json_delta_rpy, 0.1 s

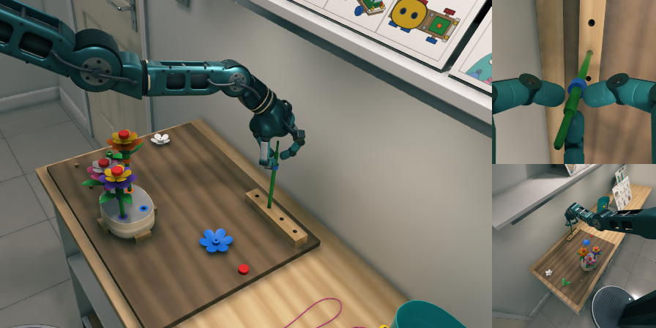R 709 -212 995, 19 -6 -98, -86 48 -19, 19, tips 0 -18 137, 15 9 136, -15 9 137. Base. Camera 119 -850 1634, 49 62 -61, 82 -58 7

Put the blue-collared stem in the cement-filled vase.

{"arm": {"grip": 0.12, "thumb": {"thumb_x": 0.0, "thumb_y": 1.5, "thumb_z": 0.0}, "index": {"index_x": -1.0, "index_y": -0.8, "index_z": -0.6}, "middle": {"middle_x": 1.6, "middle_y": -1.2, "middle_z": -0.1}}}
